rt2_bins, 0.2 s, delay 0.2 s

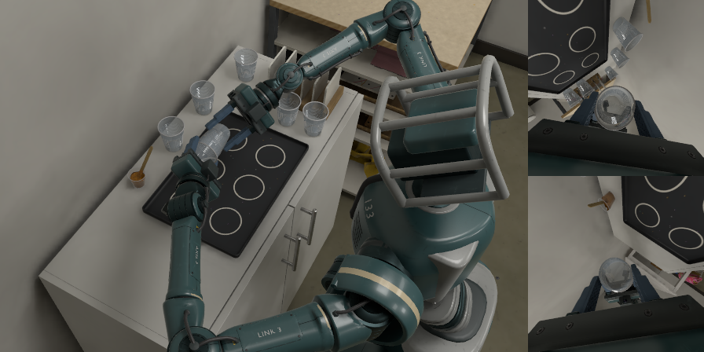R 507 -21 989, 37 87 -33, -64 -1 -77, 55. L 515 33 979, 39 -87 -32, 64 1 77, 61. Base. Camera 26 707 2002, 27 -54 -80, -88 -48 3

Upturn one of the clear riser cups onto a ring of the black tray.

0 128 128 128 128 128 128 134 128 128 128 128 128 128 118 128 128 128
